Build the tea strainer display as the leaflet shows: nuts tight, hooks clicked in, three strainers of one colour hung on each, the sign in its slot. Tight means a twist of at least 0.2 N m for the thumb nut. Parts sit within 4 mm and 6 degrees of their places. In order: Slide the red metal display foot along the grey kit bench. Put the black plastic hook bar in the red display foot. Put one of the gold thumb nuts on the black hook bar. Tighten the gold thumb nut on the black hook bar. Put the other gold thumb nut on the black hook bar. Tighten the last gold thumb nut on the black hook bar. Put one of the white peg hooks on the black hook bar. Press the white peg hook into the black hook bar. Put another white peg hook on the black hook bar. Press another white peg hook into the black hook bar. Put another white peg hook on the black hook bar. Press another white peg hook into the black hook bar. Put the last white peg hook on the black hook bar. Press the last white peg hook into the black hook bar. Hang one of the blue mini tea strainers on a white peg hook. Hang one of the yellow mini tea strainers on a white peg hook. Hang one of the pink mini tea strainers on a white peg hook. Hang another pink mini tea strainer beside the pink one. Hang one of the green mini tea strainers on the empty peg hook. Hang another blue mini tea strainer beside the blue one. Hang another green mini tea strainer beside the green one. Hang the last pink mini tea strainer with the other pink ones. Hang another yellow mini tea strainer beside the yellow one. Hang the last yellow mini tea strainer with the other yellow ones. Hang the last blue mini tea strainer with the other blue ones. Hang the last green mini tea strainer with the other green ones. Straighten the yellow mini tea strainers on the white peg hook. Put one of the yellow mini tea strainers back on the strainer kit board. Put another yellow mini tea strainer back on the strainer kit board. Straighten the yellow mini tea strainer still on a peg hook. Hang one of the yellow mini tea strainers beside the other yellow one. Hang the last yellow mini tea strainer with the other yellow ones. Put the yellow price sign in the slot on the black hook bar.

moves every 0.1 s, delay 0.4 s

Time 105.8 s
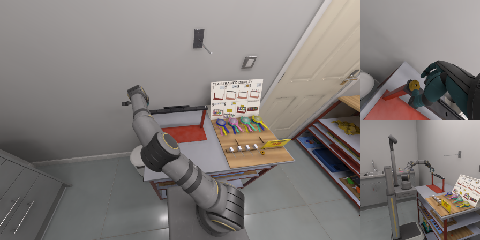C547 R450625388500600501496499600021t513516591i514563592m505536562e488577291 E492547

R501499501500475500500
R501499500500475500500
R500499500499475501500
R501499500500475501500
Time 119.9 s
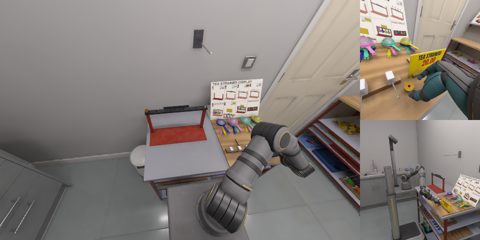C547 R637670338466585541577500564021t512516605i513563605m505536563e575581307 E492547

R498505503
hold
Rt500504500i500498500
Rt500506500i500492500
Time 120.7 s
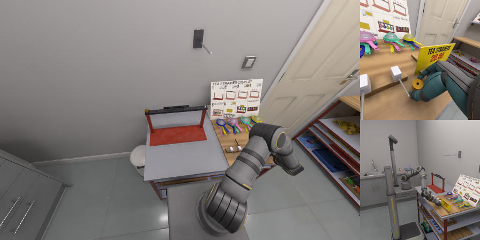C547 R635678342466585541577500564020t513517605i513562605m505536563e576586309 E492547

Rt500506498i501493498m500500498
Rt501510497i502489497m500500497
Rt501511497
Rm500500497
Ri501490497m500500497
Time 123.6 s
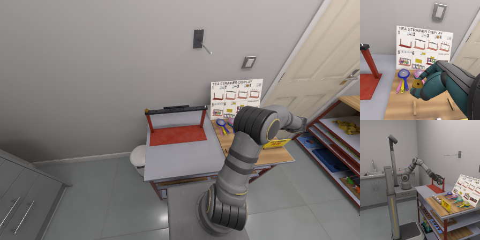C547 R597629363445582515533506594011t513522604i513554605m506537553e552561301 E492547

R427468548502482498500
R427471547503483497500e481508514
R429481545504484497500
R435493540504487497500
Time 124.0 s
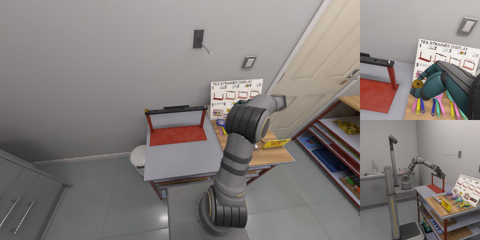C547 R575617379443582503513505599011t513522604i513554605m506537553e545559301 E492547

R453511529503491498500
R472525517502495499500
R489531507
R497530502
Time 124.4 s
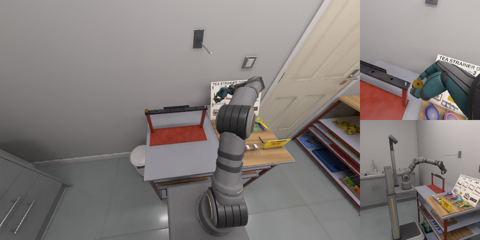C547 R553609393446584495494502600011t513522604i513554605m506537553e539561305 E492547

R500521500
hold
hold
hold
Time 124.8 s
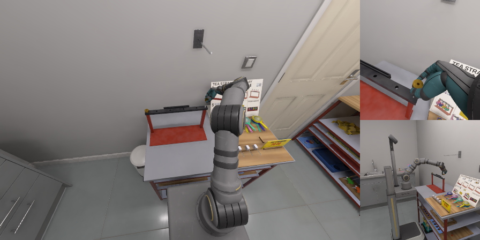C547 R543616399448585493487500599011t513522604i513554605m506537553e536565309 E492547

hold
hold
hold
hold
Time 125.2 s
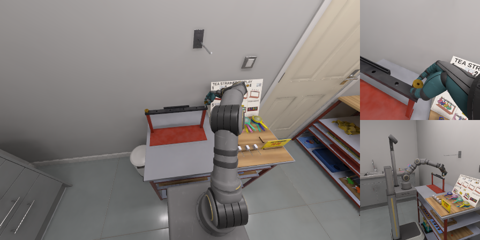C547 R543620399448585493488500599011t513522604i513554605m506537553e536565310 E492547

hold
hold
R501500500
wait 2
R500500500
R500502500501500499500
R499503500
R499504500502500498500
R499505501
R499505501502500498500
R499506501501501498500
R499506500501501498500
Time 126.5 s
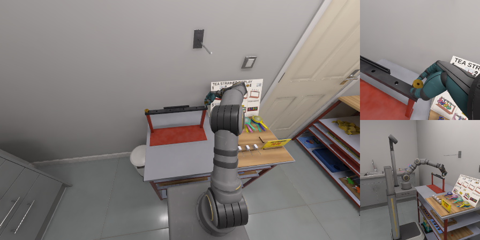C547 R543621399448585494488500599011t513522604i513554605m506537553e536565309 E492547

R499506500501501498500
R499506500501500498500
R499506500
R500507500
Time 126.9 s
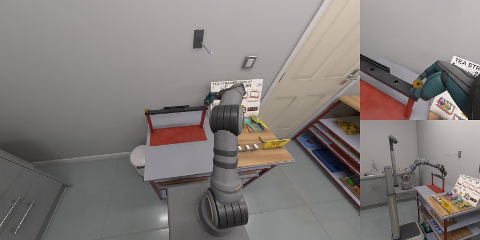C547 R543623399450586495488498599011t513522604i513554605m506537553e536565309 E492547

R500507500
R501508501
R500506500
hold
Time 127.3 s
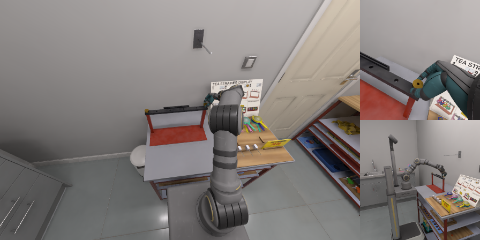C547 R542625399452587497488497599011t513522604i513554605m506537553e535565309 E492547

hold
R500500501
hold
hold
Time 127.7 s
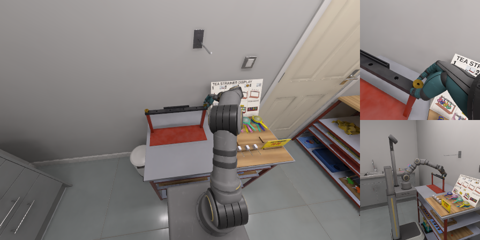C547 R542627399452588497488497599011t513522604i513554605m506537553e535565309 E492547

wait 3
Rt500506499i501495499
Rt500501500i500499500
Rt500499500i500501500
Rt500499500i500502500
R500500500t500498500i500502500
Rt500498500i500503500
Rt500498500
Ri500503500m500500501
Rm500499505
Rt499500500i500502500m500498506
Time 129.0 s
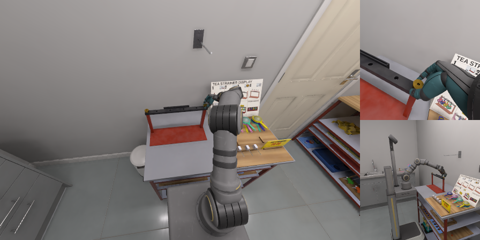C547 R542627399452588497488497599015t514519604i513556605m506537553e535565309 E492547

R500500500500499499500m500499506
R500499500501498497500i500501500m500500505
R500499500502497493500
R499498500502495488500
R499498500503494484500
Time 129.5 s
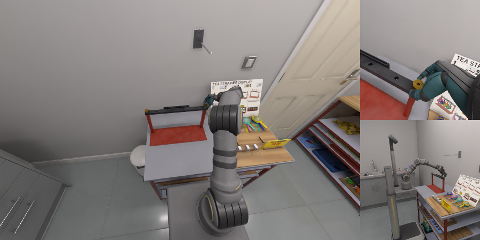C547 R542627399452588497488497599017t513518604i513559605m506536558e535565309 E492547

R498498500503493482500m499500501
R498498500504492481500
R498498500503492481500
R498498500503492481500
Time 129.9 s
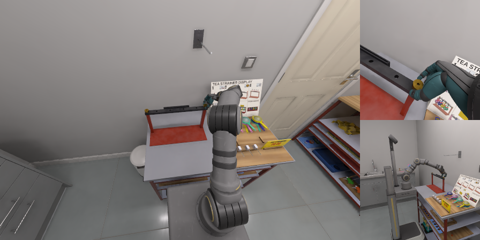C547 R542627399459591497484497599018t513518604i513560605m506536561e534565309 E492547

R498499500503493481500
R498499500503493483500
R499499499503494486500
R499499500502496490500
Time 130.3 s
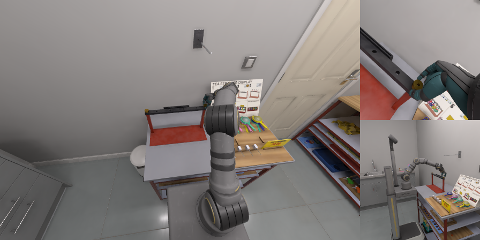C547 R543627399479598497476497597018t513518604i513560605m505536562e531563307 E492547

hold
R500500500
hold
hold
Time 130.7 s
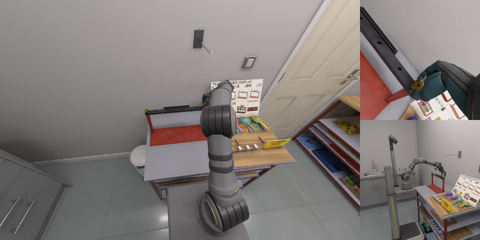C547 R542626399496600500468499595018t513518604i513560605m505536562e528562305 E492547

hold
Rt500502500i500499500
Rt500505500i500496500
hold
Rt500502500i500496500
Rt500499500i500496500
Ri500496500
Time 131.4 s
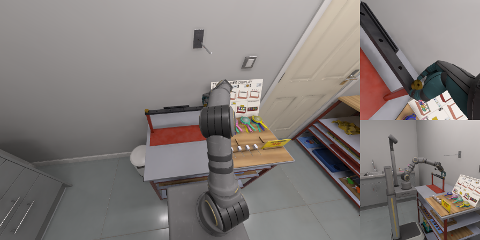C547 R542626399500600500467500594017t513518604i513560605m505536562e527561304 E492547

Ri500498500
Rt500505499i500497499
Rt501510498i501493498m500500498
Rt501512497i501490497m501500497
hold
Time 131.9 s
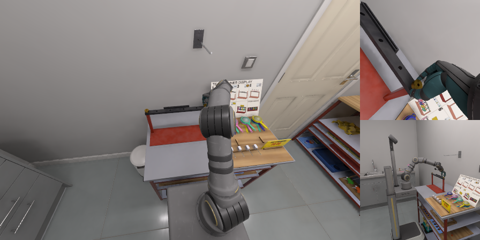C547 R542626399500600500467500594014t513519605i513555605m505536562e527561304 E492547

Ri501490497m500500497
Rm500500497
hold
Rm500500497
hold
hold
Rm500500498
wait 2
Rt500507498i501494498m500500502
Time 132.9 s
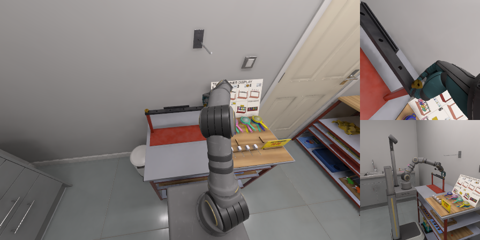C547 R542626399500600500467500594011t513521604i513554605m505536556e527561304 E492547

Rt500496500i500504500m500500503
Rt499495500i501505500m500500503
Rt494497500i506503500m500500503
Rt489501500i511499500
Rt486506500i514495500m500500502
Rt489508500i510493500
Rt497509500i503492499m500500502
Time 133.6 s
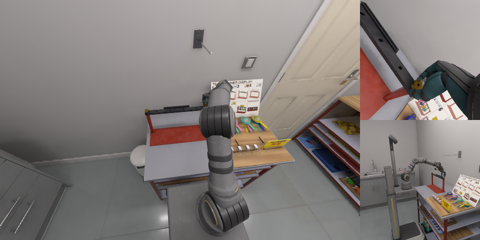C547 R542626399500600500467500594015t513519604i513557605m505536556e527561304 E492547

Rt505511500i496489498
Rt510512499i493487497
Rt511508500i494491498
Rt511508499
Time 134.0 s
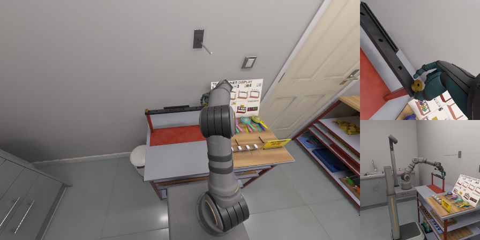C547 R542626399500600500467500594011t499522604i527554605m505536559e527561304 E492547

Ri494493497
Rt511509498i494493496
Rt511510497i494493496m500500501
Rt512511497i495492496
